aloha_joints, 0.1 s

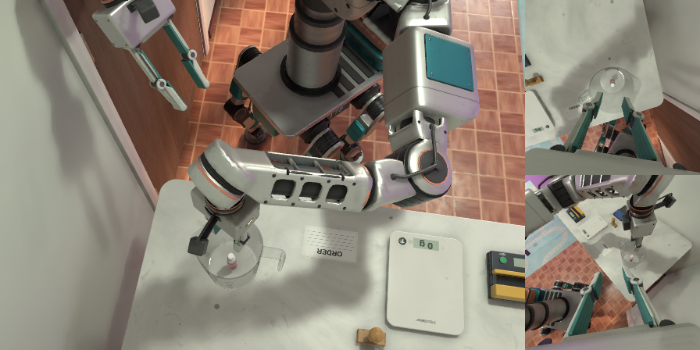R joints 112 -13 -69 44 -100 106 -75, 551 214 437, -14 56 -82, 97 26 1, 45. L joints 87 50 -61 86 136 -143 102, 616 407 243, 4 1 -100, 24 -97 0, 44. Torso joints 235. Camera 742 663 1146, -25 -32 -91, -80 60 1
[1.520, 0.868, -1.065, 1.494, 2.381, -2.489, 1.781, 0.30, 1.961, -0.219, -1.206, 0.761, -1.746, 1.843, -1.309, 0.31, 0.235]

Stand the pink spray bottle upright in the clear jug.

done
